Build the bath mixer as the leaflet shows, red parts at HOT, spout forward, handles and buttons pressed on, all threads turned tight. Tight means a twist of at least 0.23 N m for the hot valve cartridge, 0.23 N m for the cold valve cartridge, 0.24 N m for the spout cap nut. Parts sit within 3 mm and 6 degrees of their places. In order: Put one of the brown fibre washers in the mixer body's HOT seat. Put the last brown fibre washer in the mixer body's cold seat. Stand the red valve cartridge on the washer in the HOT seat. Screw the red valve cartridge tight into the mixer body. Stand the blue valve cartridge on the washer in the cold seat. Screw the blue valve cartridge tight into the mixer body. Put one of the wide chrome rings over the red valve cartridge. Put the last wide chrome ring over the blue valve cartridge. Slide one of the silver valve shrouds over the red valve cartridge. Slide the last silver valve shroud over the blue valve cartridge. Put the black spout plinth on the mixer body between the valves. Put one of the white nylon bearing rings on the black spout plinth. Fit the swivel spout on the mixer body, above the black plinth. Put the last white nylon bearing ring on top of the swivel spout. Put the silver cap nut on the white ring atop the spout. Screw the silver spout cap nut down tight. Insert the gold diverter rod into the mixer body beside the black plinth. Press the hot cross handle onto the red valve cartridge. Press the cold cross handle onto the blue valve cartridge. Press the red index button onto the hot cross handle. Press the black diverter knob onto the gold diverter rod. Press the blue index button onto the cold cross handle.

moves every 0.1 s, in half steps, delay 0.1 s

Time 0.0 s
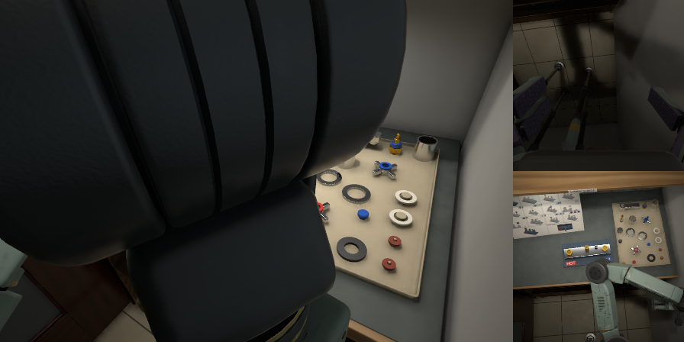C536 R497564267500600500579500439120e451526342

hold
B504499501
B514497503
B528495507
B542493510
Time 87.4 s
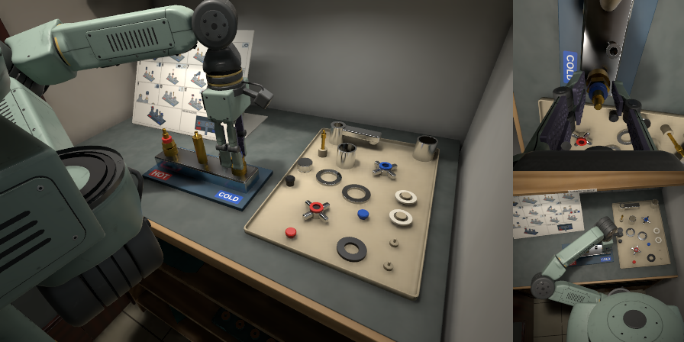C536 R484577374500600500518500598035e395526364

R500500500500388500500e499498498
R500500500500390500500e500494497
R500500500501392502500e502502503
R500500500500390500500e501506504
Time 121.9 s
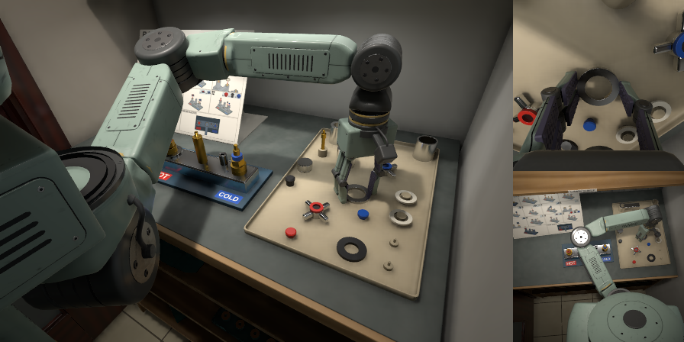C536 R543593361500600500599500512054e457531387

R470462507
R454458511
R433454516
R415450519
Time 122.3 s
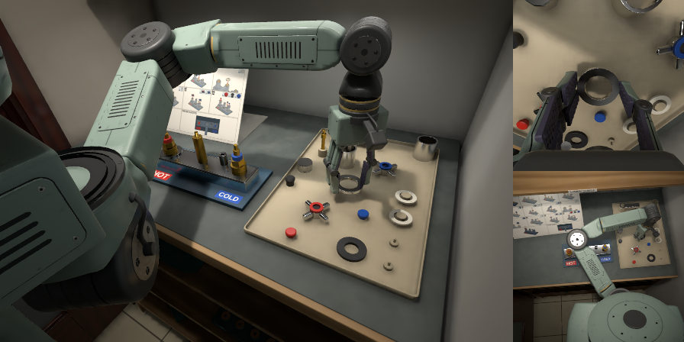C536 R536585362501600500599499512054e446528386

R408450519
R404448520
R405448522
R408450522
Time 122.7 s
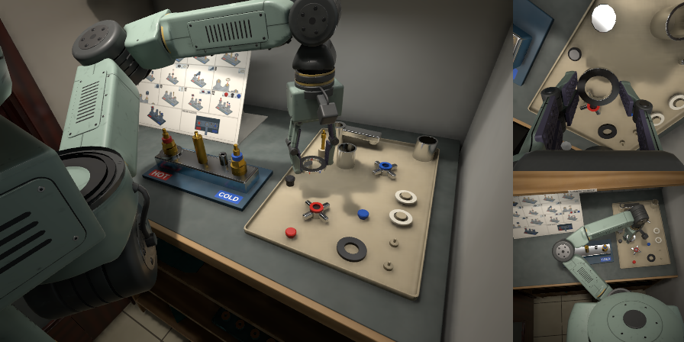C536 R516574367501600500599499512054e425527382

R406450521
R406450521
R414458520
R424468518e437506467
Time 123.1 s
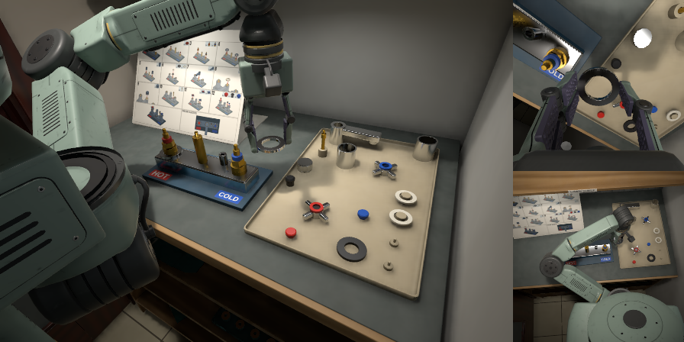C536 R497563371501600500599499512054e408529375

R441482513e450504472
R454492511e459496470
R470508507e469492473
R484516504e476490478
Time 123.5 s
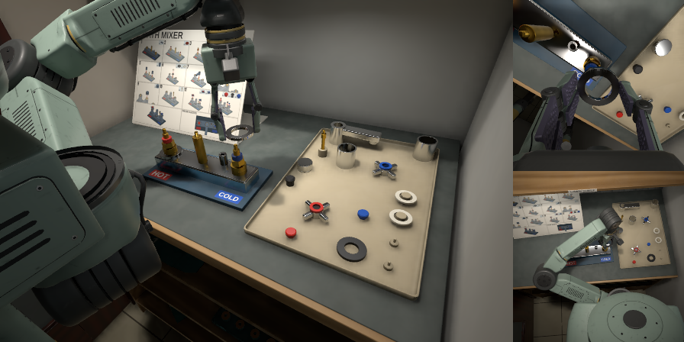C536 R485560374500600500599500512054e399528369

R494514502
hold
hold
hold
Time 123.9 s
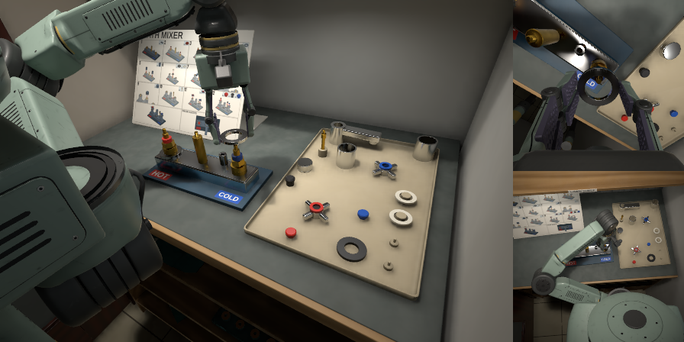C536 R484562374500600500599500512054e398528367

R500506500
R500514500
R500526500
R500536500
R500542500
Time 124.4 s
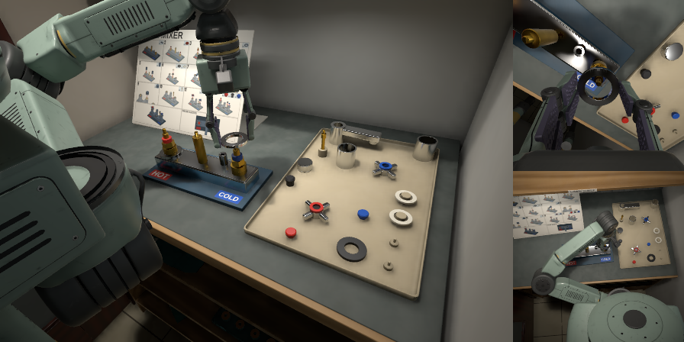C536 R484566374500600500599500512054e397530368

R500536500
R500528500
R500518500
R500514500
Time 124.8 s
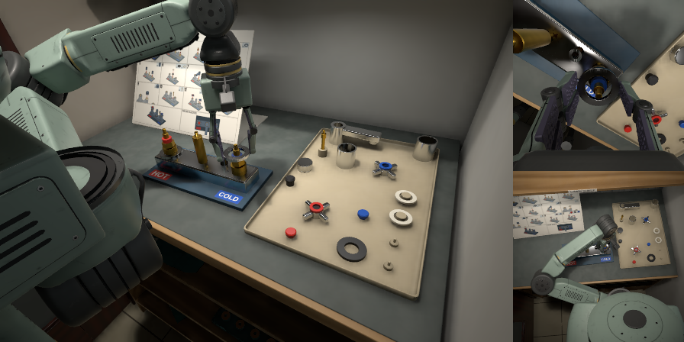C536 R484573374500600500599500512054e396534369

R500516500
R500524500
R500530500
R500532500e494510499
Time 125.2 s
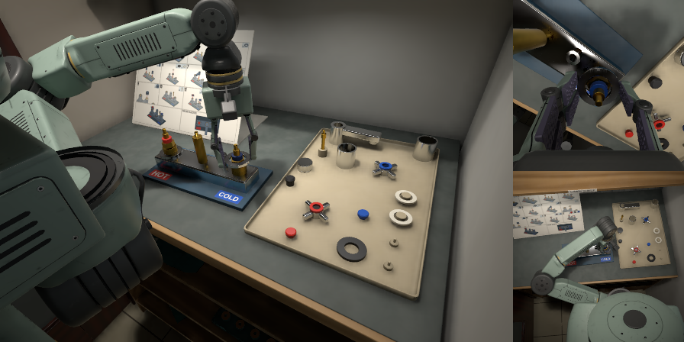C536 R484578374500600500599500512054e395536369

R500528500
R500518500
R500510500
hold
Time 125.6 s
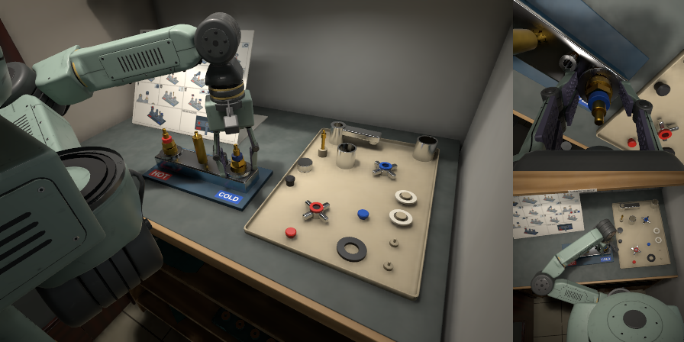C536 R484583374500600500599500512054e395537369

hold
hold
R500500500500500500510
R500500500500500500508
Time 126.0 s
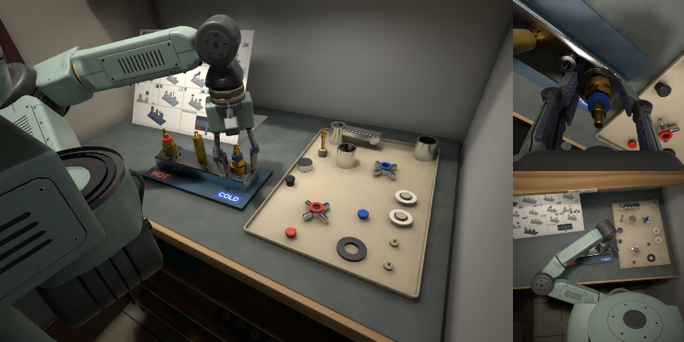C536 R484583374500600500599500512055e395537369

hold
hold
R500492500
R500478500
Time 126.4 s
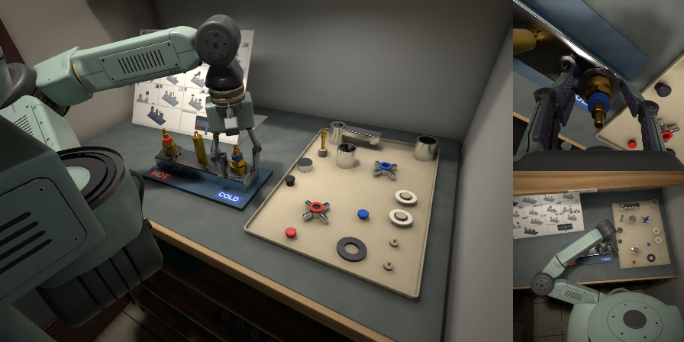C536 R484583374500600500599500512064e395537369

R503456500
R506432501503500500500
R511424502506502501489
R521430505507502500500
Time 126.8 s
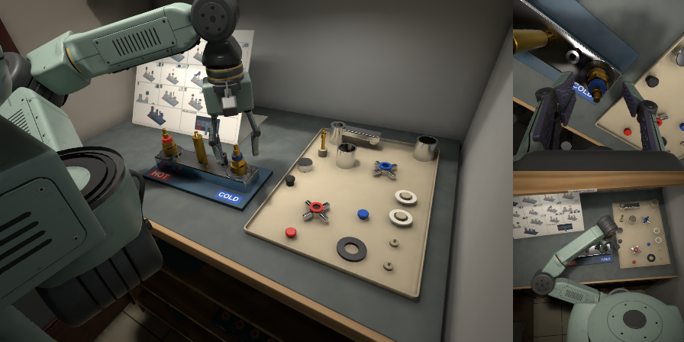C536 R485570374500600502599500512059e397531369

R533446508507502500500
R546466509506502501500
R561488513507502503500e558464520
R582504518508504501500e575466525
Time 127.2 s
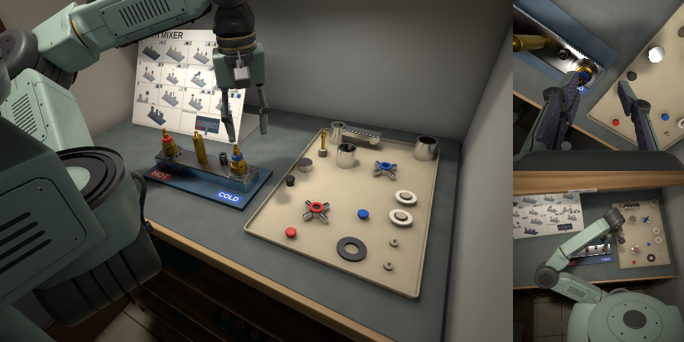C536 R494562377499600507599500510051e407523372

R597518522510504500500
R605528523510504500500e599500545
R602534522510504500500e601522548
R598542520512504499500e594522538
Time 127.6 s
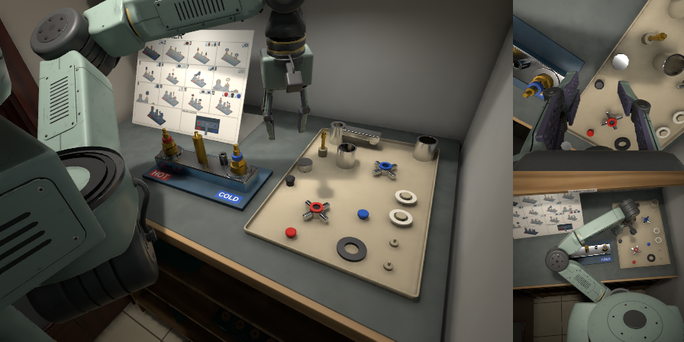C536 R515567381498599513600501507051e428522380

R597548519512504499500
R594548518510504497500
R587542519509502499500
R573528516509502499500
